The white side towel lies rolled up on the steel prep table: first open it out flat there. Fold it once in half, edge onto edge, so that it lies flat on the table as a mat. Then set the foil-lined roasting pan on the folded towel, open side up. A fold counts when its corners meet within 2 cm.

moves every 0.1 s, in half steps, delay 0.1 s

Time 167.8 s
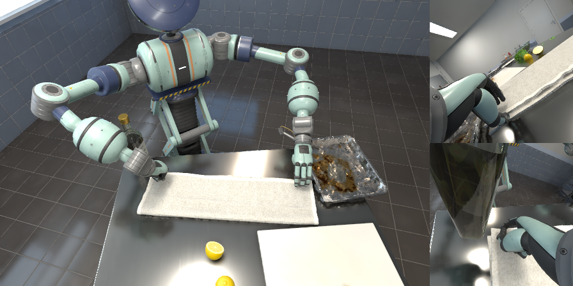C546 R428702399470595491560526576000t533578594i529610621m506540564r490538559e364615418 L563702394493588453512548587027t515474624i521432625m504432625r488432622e578650519

hold
Lt500506502
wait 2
L488508508t501506501
hold
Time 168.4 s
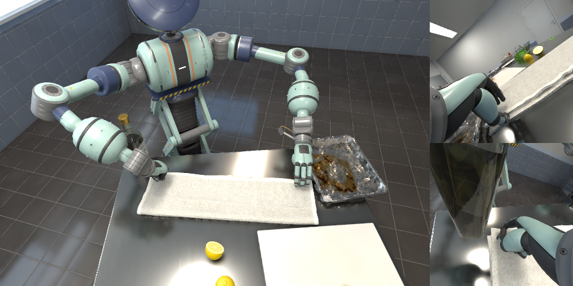C546 R428702399471595492560525576000t533578594i529610622m506540564r490538559e364615418 L563702394493588453512548587027t515474625i521432625m504432625r488432622e577650519

hold
R496502498 L490508507t501507500
R495502496 L492508507
R494502493i500499500 L494506508
R493500492 L497506507
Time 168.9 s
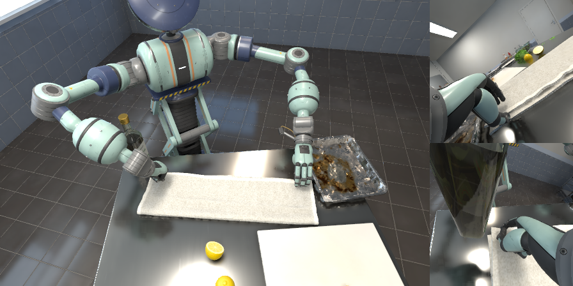C546 R428702398471595492560525576000t533578594i529612621m506540564r490538559e364615417 L563702394493588453513548587027t517474624i521432625m504432625r488432622e577648519

R493500492 L497506507t499507501
R494502493i499498500 L497504507t497507501
R495502496i499498500 L495504506
R495500496i499497501 L493504506t496506501
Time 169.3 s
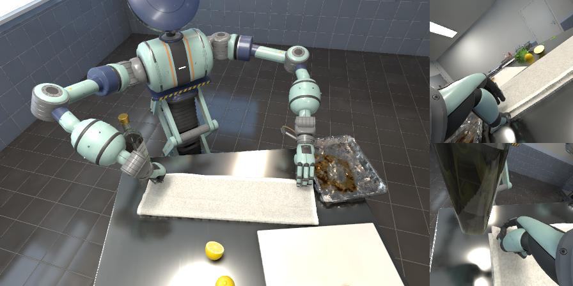C546 R427702397471595492560525576000t533578594i529611620m506540564r490538559e364616417 L565702394493588453512548587028t517475624i521432625m504432625r488432622e577647518

L492504507
R496502498 L492504507t496506501
Ri499497501 Lt496506501
Lt496506501
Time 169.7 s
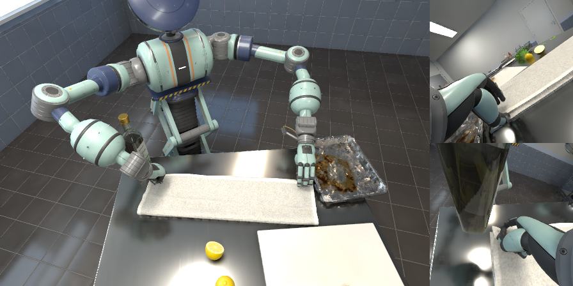C546 R426702396471595492560525576000t533578594i529610621m506540564r490538559e364616417 L565702394493588453512548587028t515475624i521432625m504432625r488432622e577647518

hold
Ri499497502 Lt496506501
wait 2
R496502500i500497501 L492506507
R493502497 L495504506
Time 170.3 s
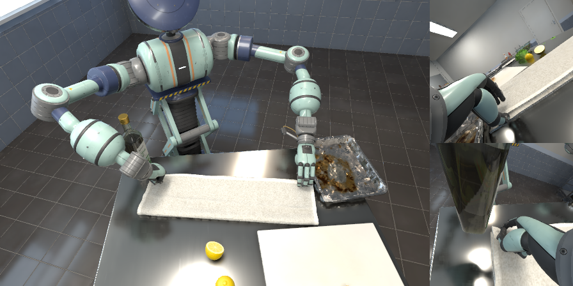C546 R426702396471595492560525576000t533578594i529610622m506540564r490538559e364616417 L565702394493588453512548587028t515474625i521432625m504432625r488432622e577647518

R491502496 L498504505
R490502498 L499504506
R490502498 L499504508
R490502498 L497504507
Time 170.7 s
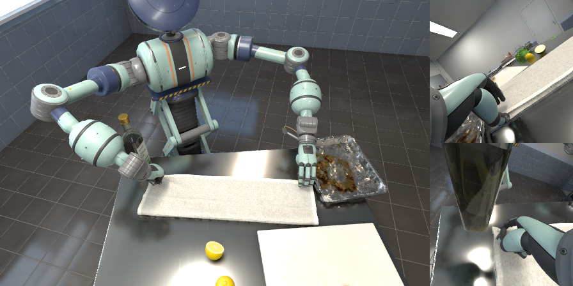C546 R425702395471595492560525576000t533578594i529610622m506540564r490538559e363616418 L566702394493588453512548587028t515474625i521432625m504432625r488432622e577649518

R492500498 L495502506
R496496500 L495500506t498506500
R497492501 L495494506
R499488502 L493490506
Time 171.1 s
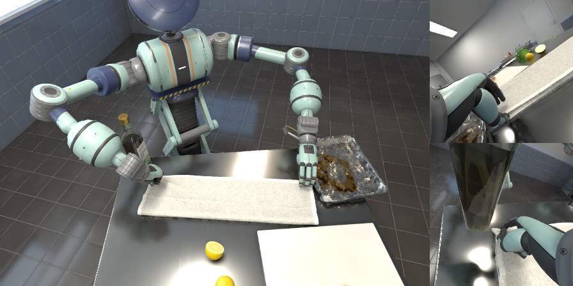C546 R424702395471595491560525576000t533578594i529609622m506540564r490538559e362616418 L567702394493588453512547587028t515475625i521432625m504432625r488432622e577649519

R498484504 L493484506t498504500
R498482504i500502499 L490482507t499502500
R497484503 L490480507t500499500
R497488503 L490484507t502496500
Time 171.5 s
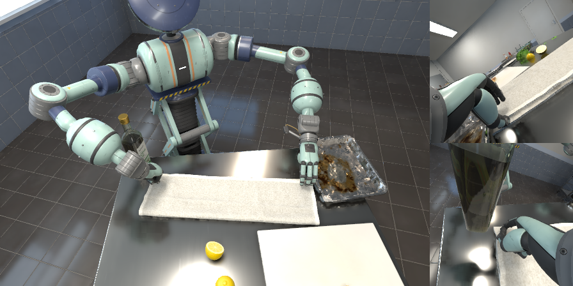C546 R424699395470595491560526576000t533578594i529608622m506540564r490538559e362615419 L567700394493588453512547587033t513480625i521432625m504432625r488432622e578647519

R499492502 L491490505t502495500
hold
L491496505
hold
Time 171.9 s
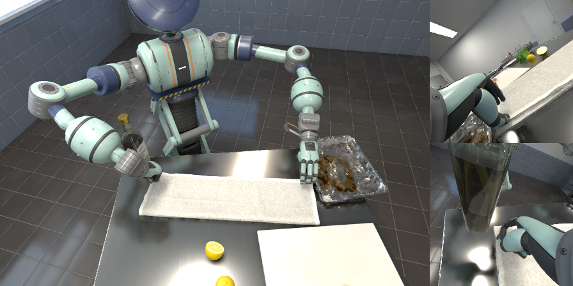C546 R424698395470595491560526576000t533578594i529609621m506540564r490538559e362614419 L567698394493588453512547587028t515475625i521432625m504432625r488432622e578647519

R498498508 L490496507
R508500526501494503500 L488498512
R516502542504490506500 L488500517
R515506540504490506500 L490504517
